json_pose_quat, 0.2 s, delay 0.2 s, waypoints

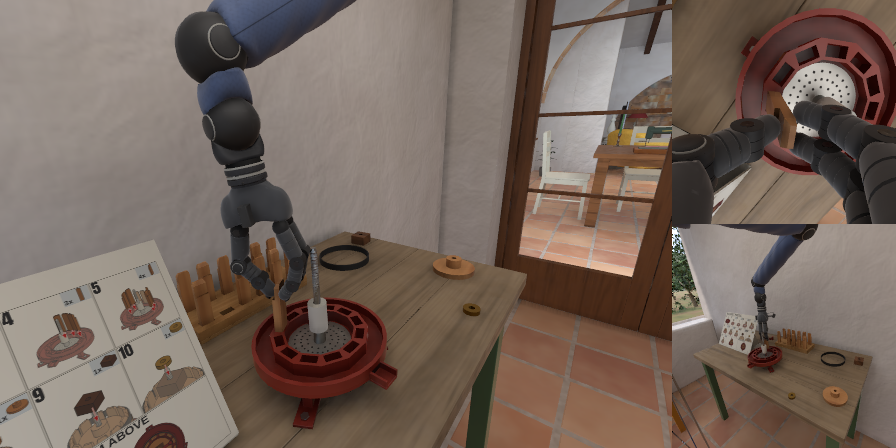R 676 -288 158, -13 -4 -99, -97 -20 14, 8, tips 0 -15 177, 15 17 178, -15 15 179. Base. Camera 427 132 418, 30 -90 -31, -95 -30 -5
{"arm": {"position": [0.676, -0.288, 0.158], "rotation": [0.059, 0.774, -0.629, -0.038], "gripper": 0.008, "thumb": [0.000, -0.015, 0.177], "index": [0.015, 0.017, 0.178], "middle": [-0.015, 0.015, 0.179]}, "base": [0.000, 0.000, 0.000]}

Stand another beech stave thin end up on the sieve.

{"arm": {"position": [0.689, -0.294, 0.188], "rotation": [0.055, 0.774, -0.629, -0.036], "gripper": 0.027, "thumb": [0.000, -0.026, 0.177], "index": [0.015, 0.023, 0.178], "middle": [-0.015, 0.024, 0.179]}}
